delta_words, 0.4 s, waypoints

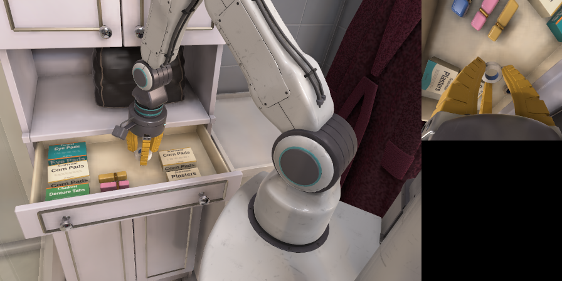R -114 555 642, -11 99 9, -93 -13 33, 36. Camera 1395, 7 61 79, 99 -11 0

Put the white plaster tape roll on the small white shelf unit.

R right 141 up 47 away 58 tipaway 9 cw 14 tipleft 5 close 9
